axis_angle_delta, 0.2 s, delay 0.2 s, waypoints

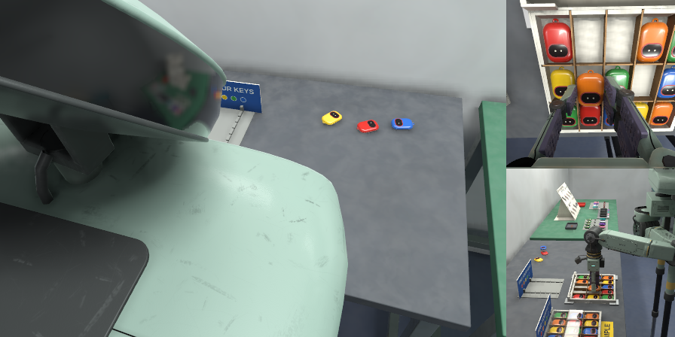R 481 263 50, 0 -1 -100, -1 -100 1, 39. Base. Camera 28 -192 736, 60 27 -75, 31 -95 -9

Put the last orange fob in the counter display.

position: 0.0 0.1 -0.3; rotation: 0.28 0.16 -0.95 1.0; gripper: 3.4
base: 0.1 0.0 0.0
